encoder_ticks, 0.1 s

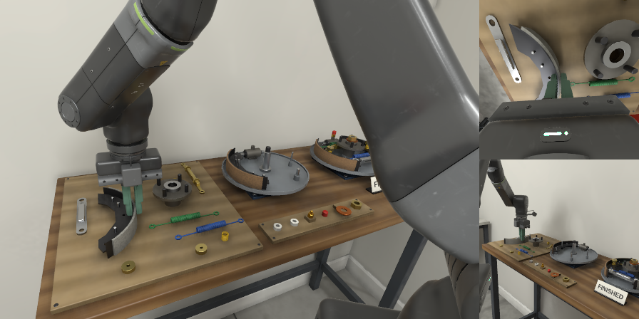R joints -72 50 80 0 50 39, 292 494 33, 0 0 -100, 54 -84 0, 7. Torso joints 495. Base. Camera -142 242 386, 90 9 -43, 15 -99 9
1232,2618,2962,2047,2611,2490,7,495,0,0,2048

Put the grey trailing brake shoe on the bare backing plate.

1232,2614,2961,2047,2616,2490,0,495,0,0,2048
